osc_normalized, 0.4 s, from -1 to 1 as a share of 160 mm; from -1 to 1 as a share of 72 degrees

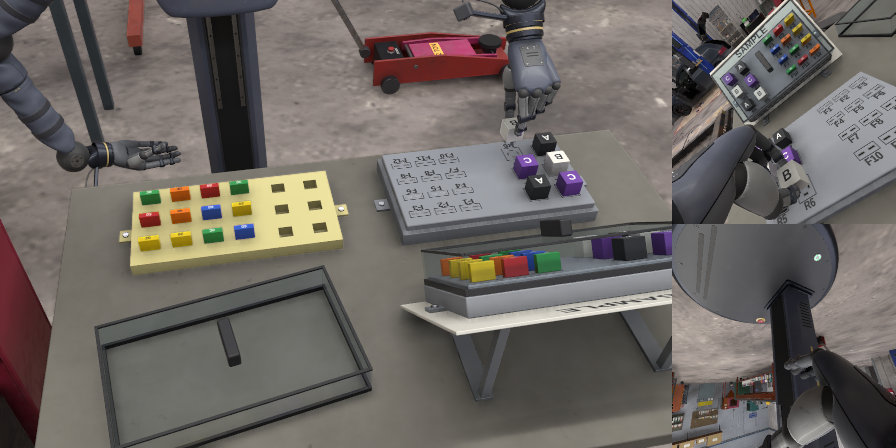R 60 -171 604, 5 98 20, -57 19 -80, 96, tips 15 -12 123, 21 106 124, 4 106 125, -13 107 122, -28 104 102. L 565 459 968, 4 0 -100, -100 3 -4, 13, tips 16 -27 124, 15 -66 125, 6 -45 63, -10 -43 56, -22 -42 51. Base. Camera 1436 -36 1666, -70 15 -70, 20 98 0

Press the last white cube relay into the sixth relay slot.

[0.000, 0.000, 0.000, 0.000, 0.000, 0.000, -1.00, 0.000, 0.000, 0.000, 0.000, 0.000, 0.000, 0.000, 0.000, 0.000, 0.000, 0.000, 0.000, 0.000, 0.000, 0.000, -0.003, 0.056, -0.123, 0.000, 0.000, 0.000, 1.00, 0.000, 0.000, 0.000, 0.000, 0.000, 0.000, 0.000, 0.000, 0.000, 0.000, 0.000, 0.000, 0.000, 0.000, 0.000, 0.000, 0.000, 0.000]
